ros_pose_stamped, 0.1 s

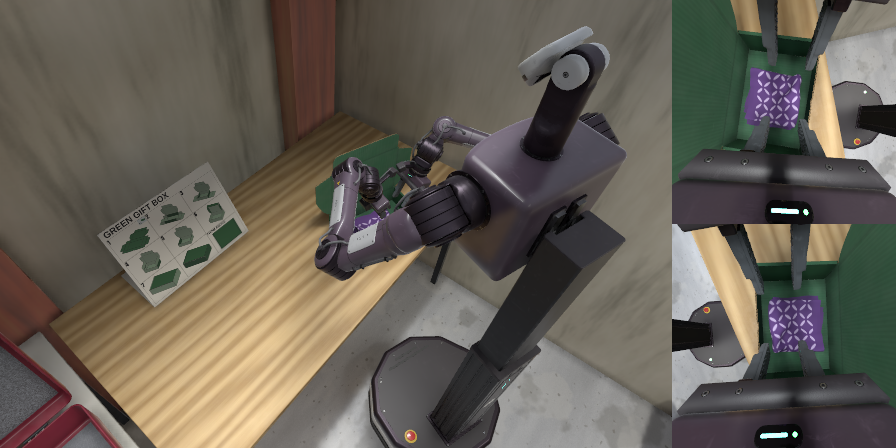R 456 -52 976, 6 36 -93, 100 2 7, 40. L 453 45 976, 11 -35 -93, -99 -6 -9, 40. Base. Camera -292 684 2073, 54 -34 -77, -52 -85 1
right_pose: {position: {x: 0.4560, y: -0.0519, z: 0.9761}, orientation: {x: -0.684, y: -0.706, z: -0.153, w: 0.104}}
right_gripper: {position: 0.0404}
left_pose: {position: {x: 0.4532, y: 0.0446, z: 0.9762}, orientation: {x: 0.709, y: -0.681, z: 0.160, w: 0.090}}
left_gripper: {position: 0.0404}
base: {forward: 0.0000, left: 0.0000, turn_left: 0.000}

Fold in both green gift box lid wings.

right_pose: {position: {x: 0.4592, y: -0.0589, z: 0.9845}, orientation: {x: -0.684, y: -0.704, z: -0.156, w: 0.109}}
left_pose: {position: {x: 0.4563, y: 0.0520, z: 0.9847}, orientation: {x: 0.706, y: -0.683, z: 0.160, w: 0.095}}
